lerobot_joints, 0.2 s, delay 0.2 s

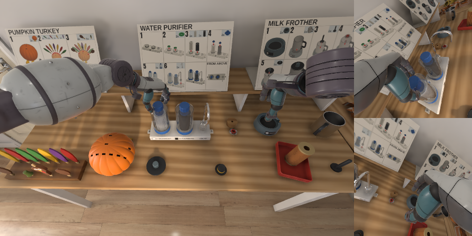R joints 151 71 -114 141 67 -92 97, 543 -300 311, 0 0 -100, 87 -50 0, 75, tips 21 11 153, 30 106 155, 5 106 154. L joints 135 39 -118 96 114 -37 -18, 769 61 224, 0 0 -100, -45 89 0, 57, tips 21 -19 153, 30 -96 155, 5 -96 154. Torso joints 452. Camera 272 104 741, 60 -15 -79, -30 -95 -4
{"right_j1.pos": 150.5, "right_j2.pos": 71.5, "right_j3.pos": -114.4, "right_j4.pos": 141.1, "right_j5.pos": 66.5, "right_j6.pos": -91.8, "right_j7.pos": 97.1, "right_grip.pos": 63, "right_thumb_x.pos": 21.1, "right_thumb_y.pos": 10.6, "right_thumb_z.pos": 153.1, "right_index_x.pos": 29.8, "right_index_y.pos": 105.6, "right_index_z.pos": 154.5, "right_middle_x.pos": 5.4, "right_middle_y.pos": 105.7, "right_middle_z.pos": 154.2, "left_j1.pos": 134.7, "left_j2.pos": 38.9, "left_j3.pos": -117.5, "left_j4.pos": 96.3, "left_j5.pos": 114.2, "left_j6.pos": -37.3, "left_j7.pos": -17.8, "left_grip.pos": 47, "left_thumb_x.pos": 21.5, "left_thumb_y.pos": -19.3, "left_thumb_z.pos": 153.1, "left_index_x.pos": 30.0, "left_index_y.pos": -96.2, "left_index_z.pos": 154.7, "left_middle_x.pos": 5.4, "left_middle_y.pos": -96.3, "left_middle_z.pos": 154.2, "t1.pos": 451.6}

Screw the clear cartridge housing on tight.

{"right_j1.pos": 150.6, "right_j2.pos": 71.3, "right_j3.pos": -114.3, "right_j4.pos": 141.1, "right_j5.pos": 66.6, "right_j6.pos": -91.9, "right_j7.pos": 97.1, "right_grip.pos": 63, "right_thumb_x.pos": 21.1, "right_thumb_y.pos": 10.3, "right_thumb_z.pos": 153.0, "right_index_x.pos": 29.7, "right_index_y.pos": 106.0, "right_index_z.pos": 154.5, "right_middle_x.pos": 5.4, "right_middle_y.pos": 105.8, "right_middle_z.pos": 154.2, "left_j1.pos": 145.5, "left_j2.pos": 34.7, "left_j3.pos": -131.5, "left_j4.pos": 103.4, "left_j5.pos": 91.7, "left_j6.pos": -27.9, "left_j7.pos": 28.1, "left_grip.pos": 48, "left_thumb_x.pos": 21.3, "left_thumb_y.pos": -19.5, "left_thumb_z.pos": 153.1, "left_index_x.pos": 30.2, "left_index_y.pos": -97.1, "left_index_z.pos": 154.0, "left_middle_x.pos": 5.8, "left_middle_y.pos": -96.8, "left_middle_z.pos": 154.2, "t1.pos": 450.8}
